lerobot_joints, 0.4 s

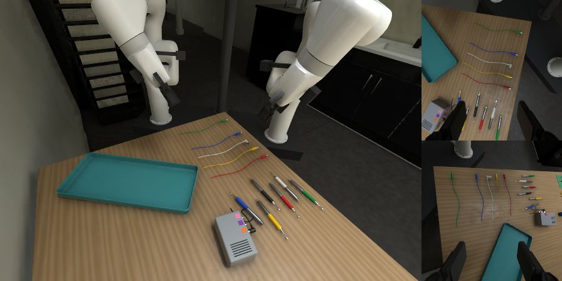R joints 10 -19 5 119 33 74 -117, 428 -111 1112, 1 52 -86, 83 48 29, 78. L joints 35 -12 -24 105 15 90 -115, 440 197 1120, -14 -33 -93, -82 57 -8, 78. Camera 938 95 1413, -74 -10 -66, -18 98 5
{"right_j1.pos": 9.7, "right_j2.pos": -19.5, "right_j3.pos": 5.0, "right_j4.pos": 119.2, "right_j5.pos": 32.9, "right_j6.pos": 73.9, "right_j7.pos": -117.0, "right_grip.pos": 87, "left_j1.pos": 34.9, "left_j2.pos": -12.4, "left_j3.pos": -24.1, "left_j4.pos": 105.3, "left_j5.pos": 15.3, "left_j6.pos": 90.4, "left_j7.pos": -114.8, "left_grip.pos": 87}

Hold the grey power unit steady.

{"right_j1.pos": 11.0, "right_j2.pos": -12.9, "right_j3.pos": 11.2, "right_j4.pos": 120.9, "right_j5.pos": 38.7, "right_j6.pos": 57.0, "right_j7.pos": -102.3, "right_grip.pos": 64, "left_j1.pos": 30.4, "left_j2.pos": 4.6, "left_j3.pos": -29.8, "left_j4.pos": 94.0, "left_j5.pos": 26.3, "left_j6.pos": 94.3, "left_j7.pos": -109.9, "left_grip.pos": 63}
